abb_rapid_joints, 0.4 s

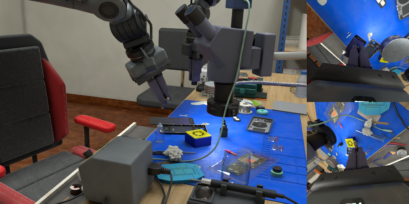R joints 30 51 -52 103 -58 -20 -34, 442 -180 917, 19 43 -88, -45 -76 -47, 7. L joints 69 31 -104 109 -72 -25 50, 349 123 903, 1 0 -100, 90 -45 1, 9. Torso joints 550. Base. Camera 946 -873 1160, -59 76 -29, 79 62 2
T_ROB_R: MoveAbsJ [30.5,50.5,-52.3,103.1,-57.7,-19.5,-34.0], vmax, fine, tool0;
T_ROB_R: g_MoveTo 6.8;
T_ROB_L: MoveAbsJ [69.3,30.7,-104.4,108.8,-71.6,-25.3,49.9], vmax, fine, tool0;
T_ROB_L: g_MoveTo 8.6;
Set_torso [549.7];
Set_base [0.0,0.0,0.0];

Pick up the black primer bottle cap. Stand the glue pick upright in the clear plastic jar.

T_ROB_R: MoveAbsJ [37.9,49.0,-54.1,95.2,-48.6,-20.2,-63.6], vmax, fine, tool0;
T_ROB_R: g_MoveTo 0.4;
T_ROB_L: MoveAbsJ [73.9,39.0,-106.7,116.8,-71.3,-23.3,78.0], vmax, fine, tool0;
T_ROB_L: g_MoveTo 0.0;
Set_base [-0.2,0.1,0.0];
